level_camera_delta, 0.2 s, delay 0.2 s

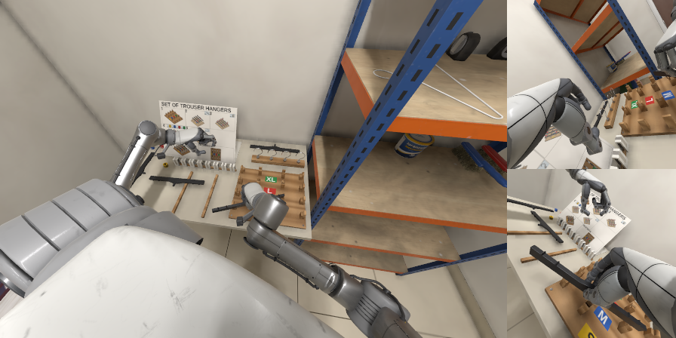R -24 618 328, -12 99 12, -30 -15 94, 5, tips 17 40 134, 25 61 135, 6 61 135, -11 60 131. L -194 541 550, 49 85 16, -80 52 -29, 24, tips 15 -23 122, 17 -79 124, 7 -47 80, -11 -43 71. Base. Head 33 51. Camera 1593, 0 78 63, 100 0 0

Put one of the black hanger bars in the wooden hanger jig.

R554521509488537492495t500517494i498489496m500495498r500497499 L500499507502496503501t500500500i500500500m500500500r500499500 B500500500
